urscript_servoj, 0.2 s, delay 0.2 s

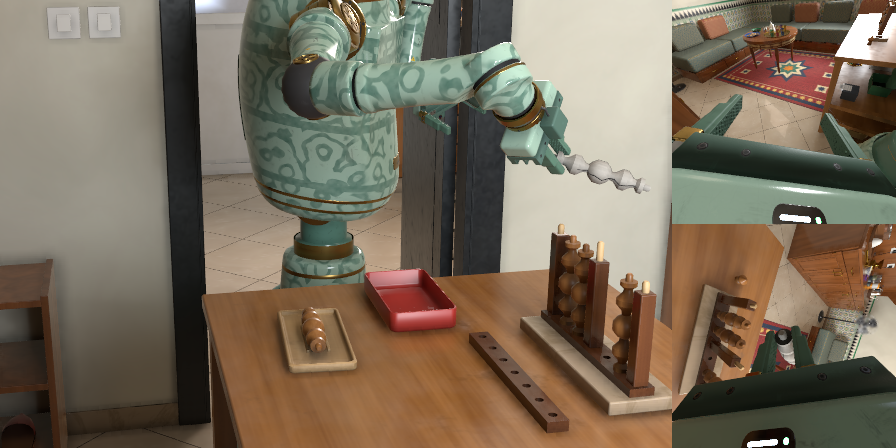R joints 36 79 -18 75 153 -97 41, 478 -498 293, 40 64 -65, 21 63 75, 22. L joints -17 113 -72 118 39 90 125, 238 429 168, 79 -53 -31, -61 -73 -30, 110. Torso joints 338. Base. Camera 502 -2012 633, -22 93 -29, 97 23 0
servoj([0.6265, 1.3789, -0.3070, 1.3074, 2.6718, -1.6923, 0.7077]) # right
rq_move(205) # right
servoj([-0.2905, 1.9647, -1.2595, 2.0535, 0.6795, 1.5648, 2.1898]) # left
rq_move(0) # left
set_torso([0.338])
set_base([0.000, 0.000, 0.0000])

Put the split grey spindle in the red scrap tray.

servoj([0.5005, 1.3767, -0.2383, 1.4067, 2.6726, -1.8099, 0.2525]) # right
rq_move(255) # right
servoj([-0.2909, 1.9647, -1.2579, 2.0540, 0.6810, 1.5630, 2.1907]) # left
set_base([0.000, 0.000, -0.0001])
